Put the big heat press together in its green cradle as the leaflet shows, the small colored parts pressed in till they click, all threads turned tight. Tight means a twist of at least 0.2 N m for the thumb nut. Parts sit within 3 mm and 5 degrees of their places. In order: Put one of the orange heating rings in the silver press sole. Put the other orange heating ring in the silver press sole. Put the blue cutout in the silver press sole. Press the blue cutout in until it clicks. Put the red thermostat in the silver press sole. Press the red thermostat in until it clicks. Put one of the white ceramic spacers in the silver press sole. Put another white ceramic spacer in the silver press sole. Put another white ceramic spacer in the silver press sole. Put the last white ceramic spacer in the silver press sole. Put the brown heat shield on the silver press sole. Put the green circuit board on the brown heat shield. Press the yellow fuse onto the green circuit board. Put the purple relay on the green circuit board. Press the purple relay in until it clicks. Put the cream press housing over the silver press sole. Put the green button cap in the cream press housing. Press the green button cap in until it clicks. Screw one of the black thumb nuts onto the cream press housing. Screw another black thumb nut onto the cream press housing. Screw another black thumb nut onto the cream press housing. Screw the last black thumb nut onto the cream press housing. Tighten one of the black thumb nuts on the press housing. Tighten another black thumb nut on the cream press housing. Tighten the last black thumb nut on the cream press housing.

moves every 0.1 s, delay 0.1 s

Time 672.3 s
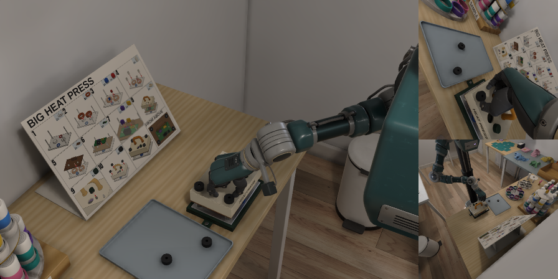C542 R506734461500598521400500500020t514521624i515570625m506543574r490540566l479539560e607681479

R502500472t501503500
R500500470t505504500
R515499478t510508500
R532500491t508511499e529489506
R527501508t502503500
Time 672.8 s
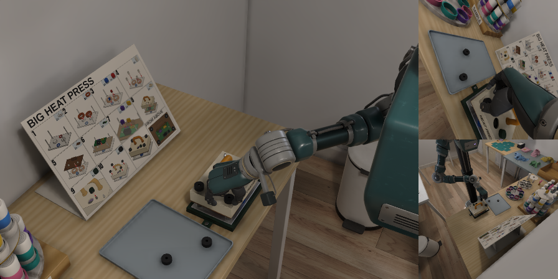C542 R507734452500598521400500500019t514522624i515570625m506543574r490540566l479539560e608684475

R508500520t499499500
R500499525t498498500
R501500529
R486501522t499499500i499493499
R469500506i500490499
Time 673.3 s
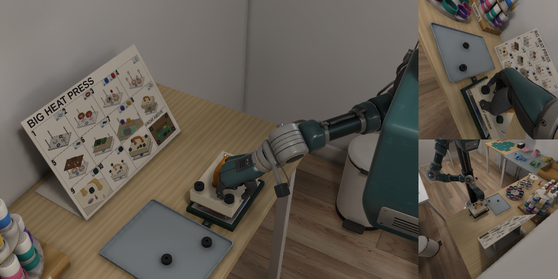C542 R514734460499598521400500499021t516524624i515577626m506543574r490540566l479539560e615677481

R473498488i500497500
R492499477
R501500472i500501500
R500499471t506502500
R515499478t510507500
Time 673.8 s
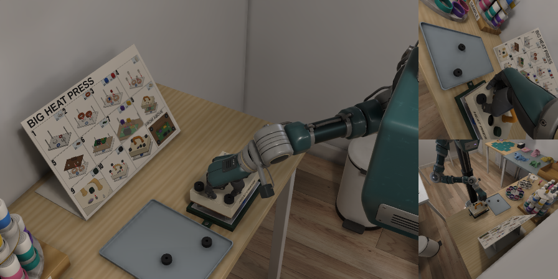C542 R506734457500598521400500500023t507518624i515569625m506543574r490540566l479539560e607683477

R532500491t508510499
R528501509t502503500
R509500520t499500500
R499499525t498499500
R501500528t498499500
